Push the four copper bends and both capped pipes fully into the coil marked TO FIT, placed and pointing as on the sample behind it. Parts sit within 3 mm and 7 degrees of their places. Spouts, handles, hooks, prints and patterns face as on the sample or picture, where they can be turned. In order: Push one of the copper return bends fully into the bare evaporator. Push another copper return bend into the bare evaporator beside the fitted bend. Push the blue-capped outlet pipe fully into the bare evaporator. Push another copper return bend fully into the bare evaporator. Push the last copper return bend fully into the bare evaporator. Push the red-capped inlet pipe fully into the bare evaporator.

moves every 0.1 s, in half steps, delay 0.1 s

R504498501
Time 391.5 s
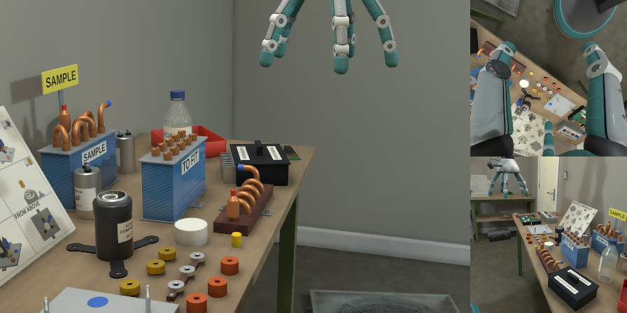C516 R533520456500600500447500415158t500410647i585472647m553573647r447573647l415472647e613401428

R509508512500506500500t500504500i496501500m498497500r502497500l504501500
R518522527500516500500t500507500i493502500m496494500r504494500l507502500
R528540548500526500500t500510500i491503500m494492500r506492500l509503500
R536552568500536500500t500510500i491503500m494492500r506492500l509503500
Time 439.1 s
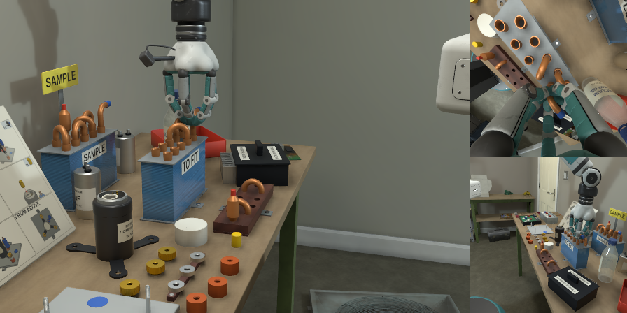C516 R481560530501600491528509596005t500495644i508500645m508511643r491511644l491499645e545437486

R507536498
hold
hold
R506526500t500515490i478505484m488483487r512484487l523507484
R506518500t500501500i499500500m500499500r500499500l500501500
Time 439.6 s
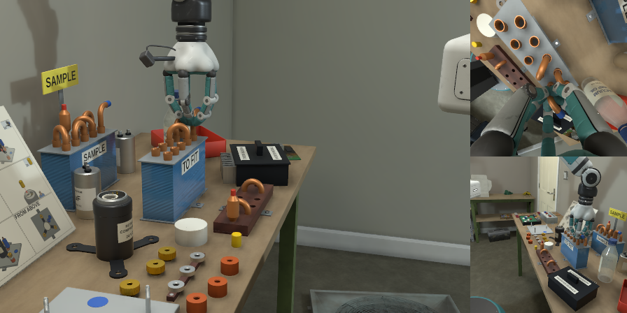C516 R481560530501600491528509596006t500495644i509500645m508511643r491511643l491499645e545437486

R504508499t500500499i499500500m500499500r499500500
R504502499t500500499i500501500m500501500l500501500
R504500499t500500499i500500499r500500499l500500499
Rt500499499i501500499m500500499r500500499l499500499
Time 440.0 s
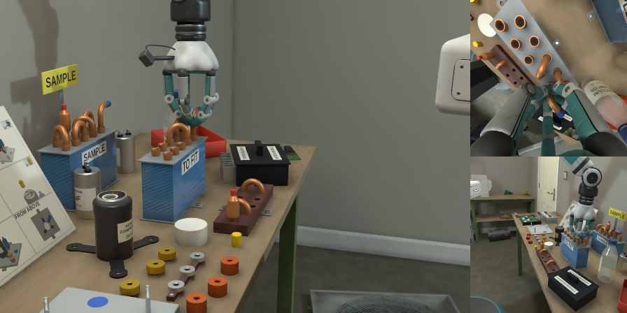C516 R481560530502600490528509596010t500493645i510499646m509512644r489512644l489498647e546437486

Rm500500499r500500499
hold
Rt500498500i502500499m501501499r500501499l498500499
R503496499r500501500l498500500
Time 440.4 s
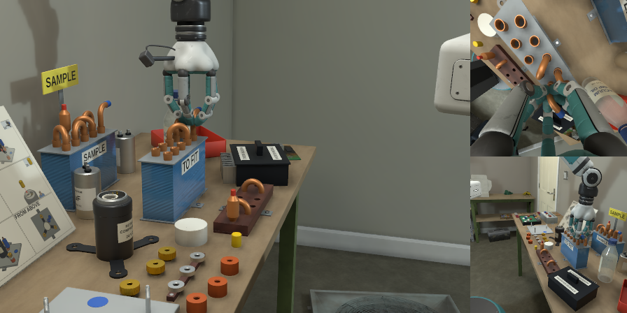C516 R481560530502600490528509596012t500491644i512499645m510513644r489513643l488498645e546437486

R503492499m501502499
R502490501t500493502i505497501m503504502r498504502l495498501
R502490501t500492502i505497502m503505503r498504502l495497501
R502492501t500490502i507496502m505507503r496507502l493496501
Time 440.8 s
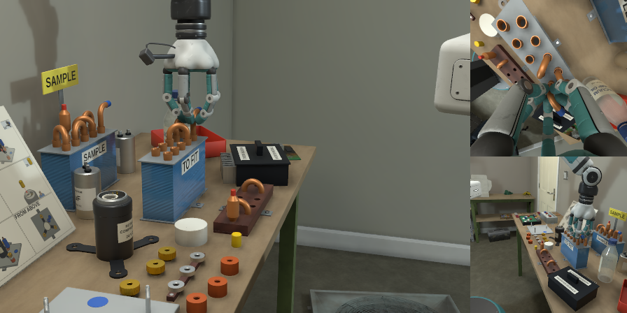C516 R481558530502600490528509596022t500485646i516497645m513517645r488516645l484496646e546436486

R503492499t500495501i504497502m502504502r498504502l497498501
R503492499t500494500i505497501m503505501r496506501l495498500
R502488501t500496500i504498500r498504501l496498500
R502474501m501502500r499502500
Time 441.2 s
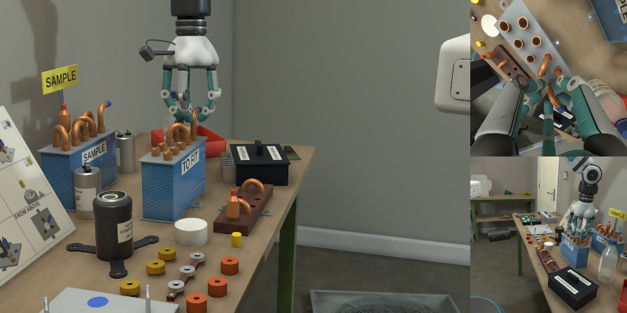C516 R481557530502600490528509596036t500477646i521493647m516523647r484522646l478493646e547435485

R503458499500498500500t500497500i503499500m501501500l497499500
R506454496502482501500t500498500m500499500
R510460489501462503500r501499500
R517472474501448504500m499498500r501498500
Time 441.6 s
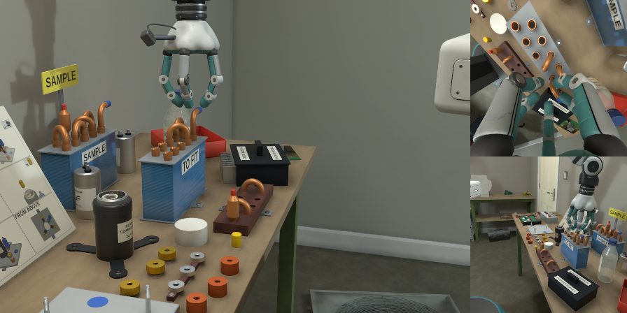C516 R482548529502600491514508599038t500474646i524492647m517523647r484522646l476492646e549430483

R526486462502442505500m498498500
R533498454502440505500
R534506450501438504500m499499500
R532512452501438504500
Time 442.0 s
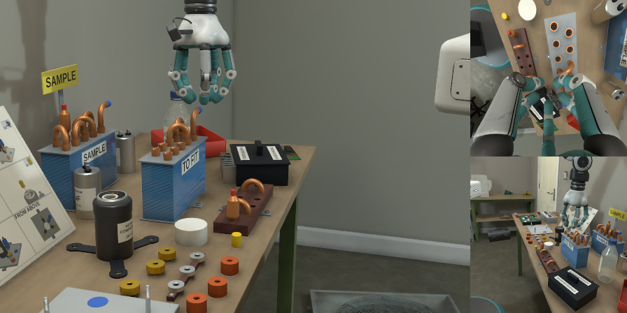C516 R488547519501600494469507595035t500474646i524492647m515521647r485521646l476492646e553422477

R531518454502438505500
R532524456502440505500
R530530457501440503500
R526536461501438503500
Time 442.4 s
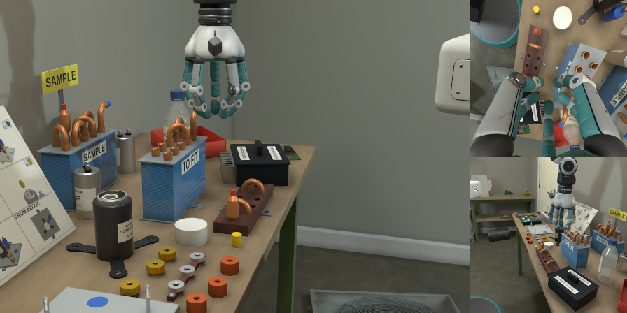C516 R494553510501600496430504572035t500474646i524492647m515521647r485521646l476492646e555418473

R526542462501438503500
R527544465503440503500
R527544465503440503500
R525544464502438501500
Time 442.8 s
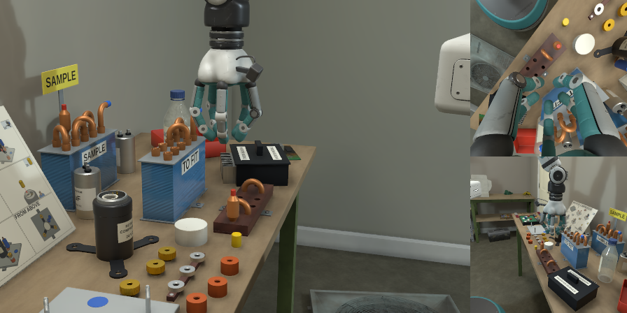C516 R499562502500600498406501533035t500474646i524492647m515521647r485521646l476492646e553419471

R524546466502440501500
R521548471504446501500
R519548477502454501500
R512542485500474500500
